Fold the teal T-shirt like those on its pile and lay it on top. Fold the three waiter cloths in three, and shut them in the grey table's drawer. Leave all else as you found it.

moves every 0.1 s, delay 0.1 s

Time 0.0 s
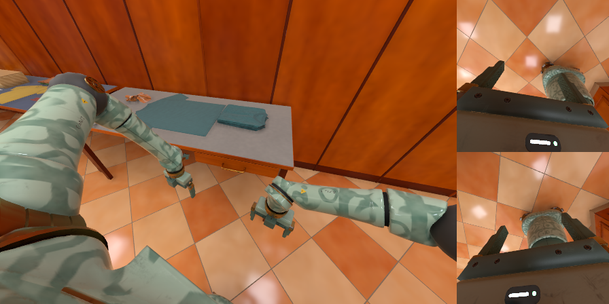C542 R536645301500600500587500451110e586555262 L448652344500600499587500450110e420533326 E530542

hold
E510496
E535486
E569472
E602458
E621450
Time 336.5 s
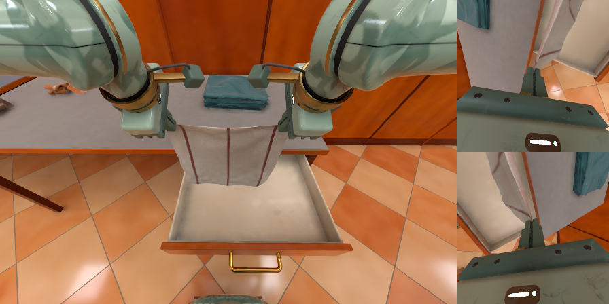C548 R531555314501587550501450587003e603509278 L467556315500587549500549413002e395510278 E500548

hold
R503501500 L503501500
R505503501499500500500 L505503501
R508505502 L508505502499500500500
R509506502498500500500 L509506503498500500500
R511506502498500500500 L511506503498500500500
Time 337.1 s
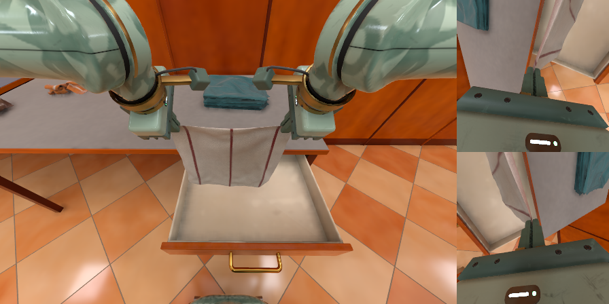C548 R534557315501587548501452587003e606511278 L470557316500588548500548412002e398510281 E500548

R512507503498500500500 L512507503498501500500
R513508503498500500500 L513508503498501500500
R514508504497500500500 L514508503497500500500
R514508504497500500500 L514508503497500500500
R515509504497500500500 L514509504497500500500
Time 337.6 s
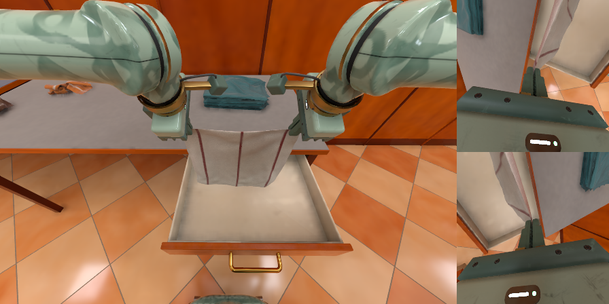C548 R541562317500590544501456590003e611516275 L476562317500590544499544410002e405511285 E500548

R514509503498500500500 L514509504498500500500
R514508503497500500500 L514508504498501500500
R514507503 L513508503498501500500
R512507503498501500500 L512508503497500500500
R511507503498501500500 L511507503
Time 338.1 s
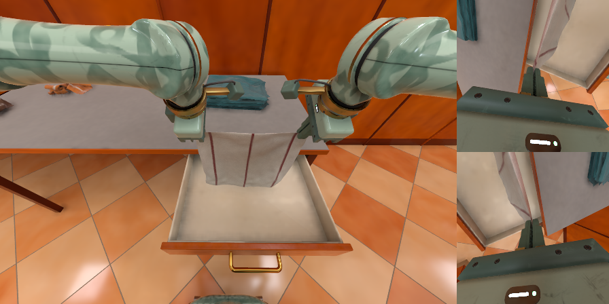C548 R548566319500592540501460592003e616521272 L483566320500592540499540408002e412514289 E500548

R510506503498500500500 L510505502498500500500
R509505502 L509505502
R507504501499500500500 L507504501
R504505500498500500500 L504506500498500499500
R501507499498500500500 L501507499
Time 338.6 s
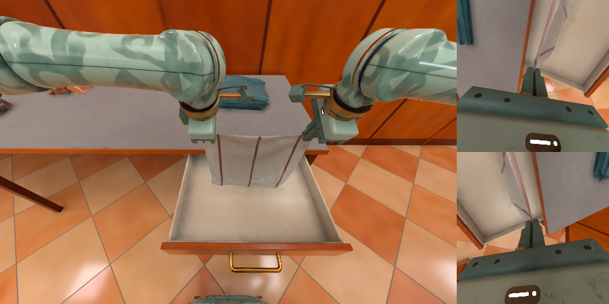C548 R552569320500593537501463593003e618524270 L488570321500593538499538407002e416515291 E500548

R499509498498500500500 L499508498498500500500
R499509496498500500500 L500509496497500500500
R500509495497500500500 L500509495496500500500
R500508494496500500500 L500508494496500500500
R500507491495500500500 L500507491495500500500
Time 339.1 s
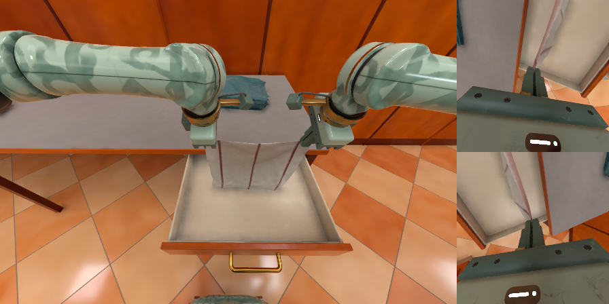C548 R552574318500595532501468595003e618526271 L488575319500595532499532405002e416518292 E500548

R500507488494500500500 L500507488495500500500
R500508487494500500500 L499508487494500500500
R500508487494500500500 L499508487494500500500
R500509487494500500500 L500509487493500500500
R500510486493500500500 L500510486493500501500
